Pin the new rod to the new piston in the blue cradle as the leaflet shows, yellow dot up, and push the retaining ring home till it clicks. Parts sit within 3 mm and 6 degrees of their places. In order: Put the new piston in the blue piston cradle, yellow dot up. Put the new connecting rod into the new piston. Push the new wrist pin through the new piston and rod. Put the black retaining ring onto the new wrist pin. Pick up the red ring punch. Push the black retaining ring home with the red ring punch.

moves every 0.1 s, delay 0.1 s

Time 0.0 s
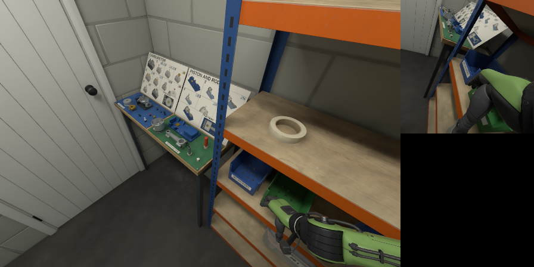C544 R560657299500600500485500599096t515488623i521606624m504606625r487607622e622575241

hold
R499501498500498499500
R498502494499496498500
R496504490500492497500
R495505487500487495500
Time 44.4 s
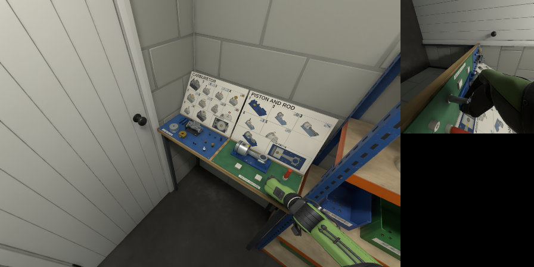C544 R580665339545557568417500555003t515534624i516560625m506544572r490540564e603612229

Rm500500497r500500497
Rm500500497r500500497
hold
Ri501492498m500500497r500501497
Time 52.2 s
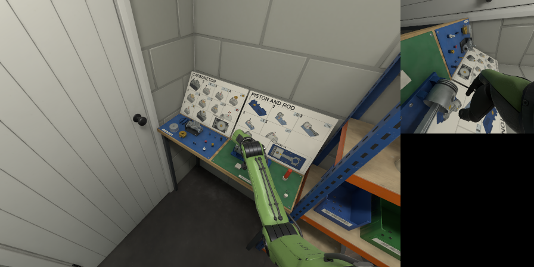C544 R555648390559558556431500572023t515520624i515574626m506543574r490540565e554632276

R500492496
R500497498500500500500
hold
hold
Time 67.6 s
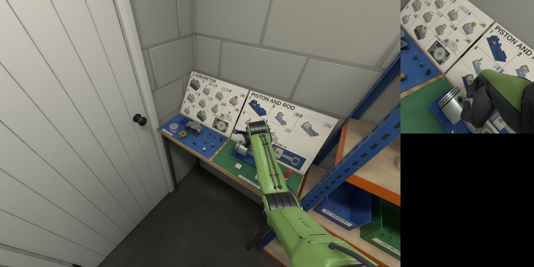C544 R557656390499600501534500594003t517533607i518559608m506544566r490542559e555621294

R496501503
hold
hold
hold
hold
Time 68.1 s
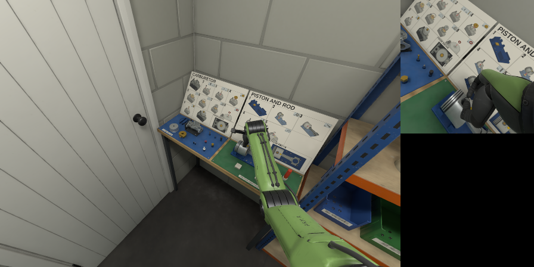C544 R556657392499600501533500594003t517533607i518559608m506544568r490542560e553620295

R500502500500500500500
R500504500
R499506500
R499506500
R500505499
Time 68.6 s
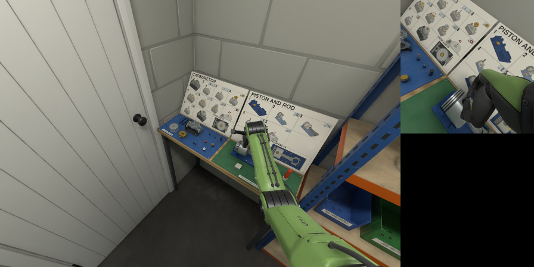C544 R556658392498600501533500594003t517533607i518559608m506544568r490542560e553620295

R500503499
hold
hold
Ri500498499
Rt500501500i500499500
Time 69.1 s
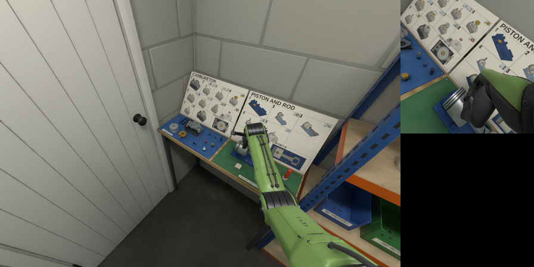C544 R556660392498600501533500594003t517533607i518559608m506544568r490542560e553621295

Rt500499500i500501500
Rt500497501i500502500
Rt500496500i499504500
Rt500498500i499504500m500500502r500499502
hold
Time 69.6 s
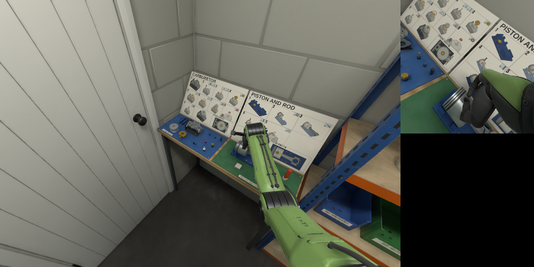C544 R556660392498600501533500594007t517530607i518561608m506544568r490542560e553621295

hold
Rt500496500i500504500m500500501r500500501
R500497500t499494500i499506500m500500503r500500503
R500493500t500497500i500504500r500499503
R501485500t499492501i499508500m500500503r500499503
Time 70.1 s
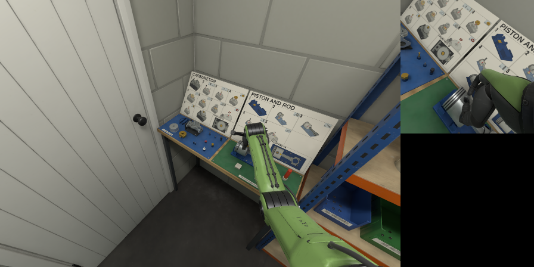C544 R556659392498600500533500594013t517527607i517566608m506544570r490541562e553621295

R501480499500500499500
R501480499500500499500t499495500m500500502r500500501
R501484499t500499499r500500501
R501491499t500500499
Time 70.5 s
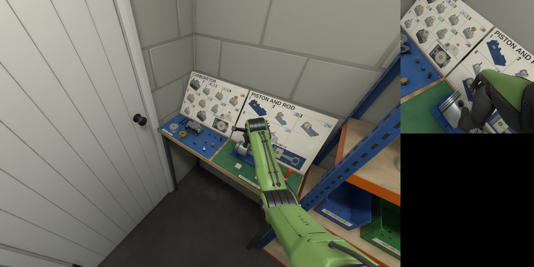C544 R556652391499600501533499594024t516519608i517574608m506544574r490540565e554620296

hold
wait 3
Rt500499501i500501502
Rt501495508i500508510m499500511
Rt501485515i501519516m498514534
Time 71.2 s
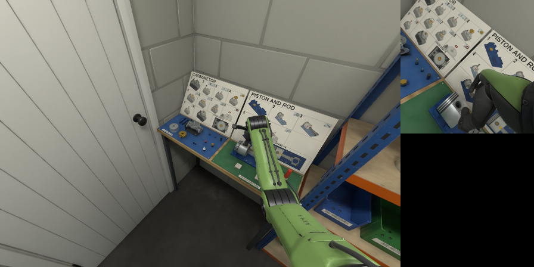C544 R557650391500600501533500594025t516519607i516575608m506544574r490540566e554619296

Rt499475515i503526513m499537547
Rt498476508i506520505m501557536
Rt500483501i506509500m502543516
Rt499493499i504503499m501526501
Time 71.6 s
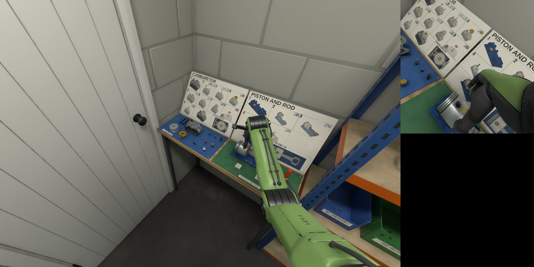C544 R557650391500600501533500594080t516495624i519603625m505578623r490540566e554619296

Rm500511500
Rt499499500
R500500500500500500500m500503500
hold
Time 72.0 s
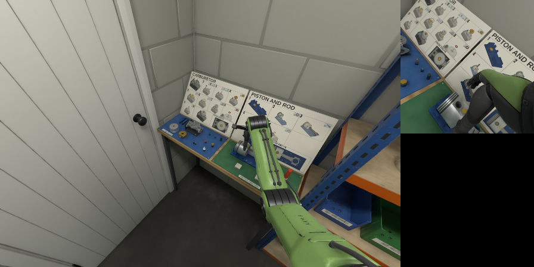C544 R557650391500600501533500594096t515488623i523605624m506606626r490540566e554619296

R501500499t500510502i500490502m500494500
R504501497500502500500t500512501i500483501m500488500
R510502493499504500500t500512501m500488500
R518504487498507500500t500511500i501489500m500488500
R526505482497510500500t500511500i501488500m500488500
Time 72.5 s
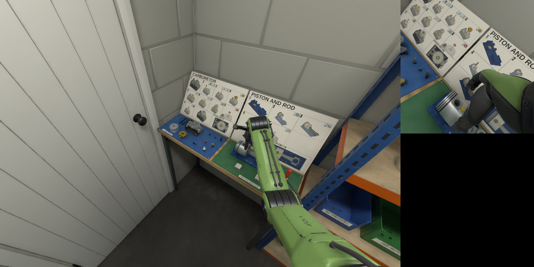C544 R559650390500600500536500593078t515499625i523590625m506596625r490540566e556620295

R532506477497512499500t500511500i500487500m500488500
R536505473497513498500t500511500i500488500m500488500
R536504471497515498500t500510500i500495500m500488500
R536502470497515498500t500509500i500497500m500495500
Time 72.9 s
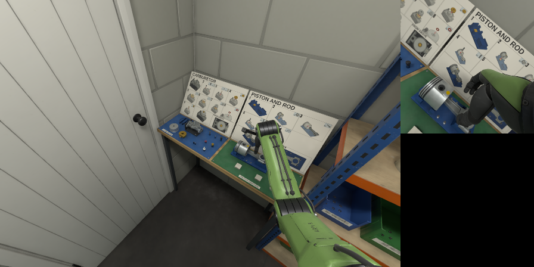C544 R572653380501600496551503586050t515513625i524575625m506581625r490540566e564622289

R535500469498515497500t500503500m500496500
R535498469498515496500t500499500m500499500
R534497468498515496500t500503499i500497499m500496499r500500499
R531495468499515496500t500502500i500499500m500499500r500501500
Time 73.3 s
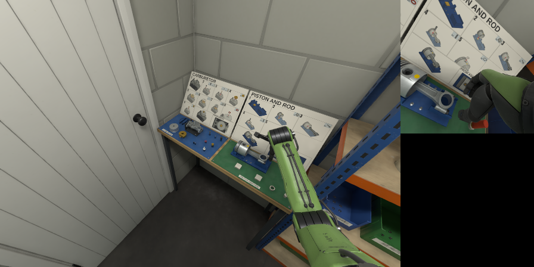C544 R587653367503600493570503572039t515519625i524573625m506574625r490540566e575622281

R527494471499513496500t500506499i500498500m500498499r500500499
R521494477499510496500t499500500i500501500m500501500
R514495484500507497500t500499500i500501500r500500501
R508497491500505498500r500500501
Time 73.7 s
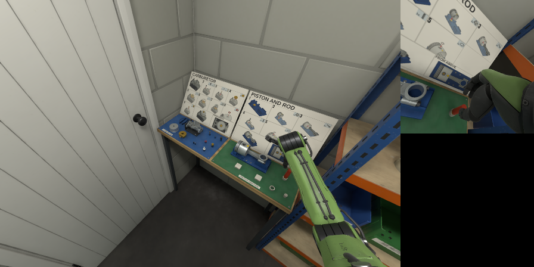C544 R598651355508599491582499557033t515523624i524571625m506572625r490540565e584621273

R504498496t500499500
hold
hold
R500500500
hold
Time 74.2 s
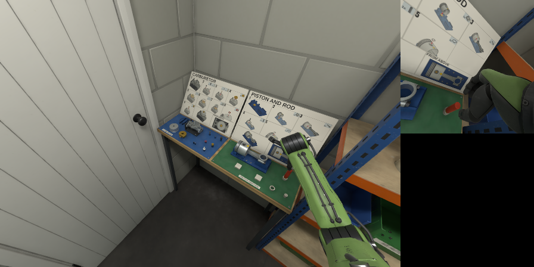C544 R601650352509599491585497553036t515521624i524572625m506573625r490540566e586620272

hold
R500505500t500501500
R500510500500499501500t500506499i500498500m500498500r500500499
R500516500t500503500i500497500r500499500
R500520500500499501500t500506500m500498500r500500499
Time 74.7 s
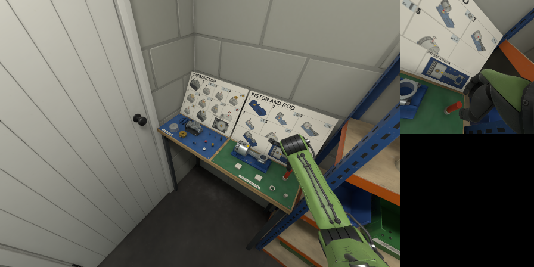C544 R601653352509599491584498554032t515524624i524571625m506572625r490540566e586620271

R500521500501499502500t501515497i499493499m500493498r500500498
R500519500t500503500i500496500m500496500r500501500
R500515500500500501500t500501501i500497501m500497501r500500501
R500510500500500501500t499498502i500498501m500498502
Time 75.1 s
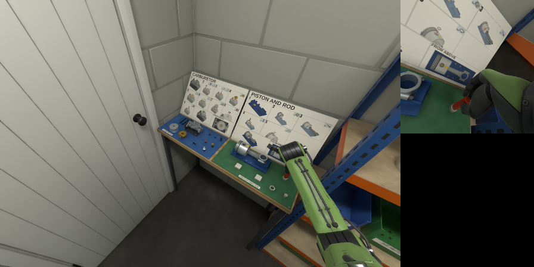C544 R601661352506599491584500555018t516532623i523565625m506566624r490540565e585622269

R499504500i500495500m500496501
Rt500504500i500494500m500495500
Rt500505500i500494500m500494500
Rt500503500m500494500
